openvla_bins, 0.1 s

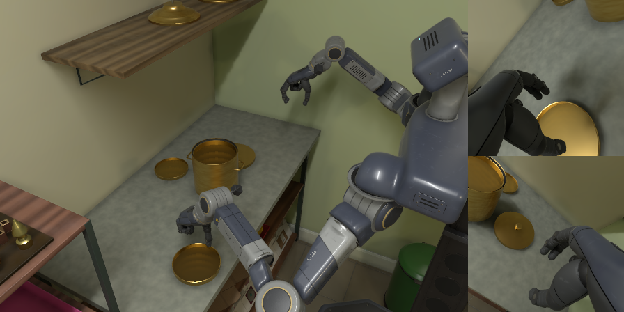R 229 -206 1451, 1 82 58, -92 -22 33, 54, tips 15 12 125, 24 81 125, 6 81 125, -10 40 66, -21 39 59. L -107 237 1172, 4 83 56, 71 37 -60, 73, tips 15 -2 125, 24 -90 126, 6 -91 125, -10 -40 66, -22 -39 60. Base. Camera 970, -1 -81 -58

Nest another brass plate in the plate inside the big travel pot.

128 128 128 128 128 128 143 128 128 128 128 128 128 128 128 128 128 128 128 128 128 128 127 139 124 129 126 125 196 128 128 128 128 128 128 128 128 128 128 128 128 128 128 128 128 128 128
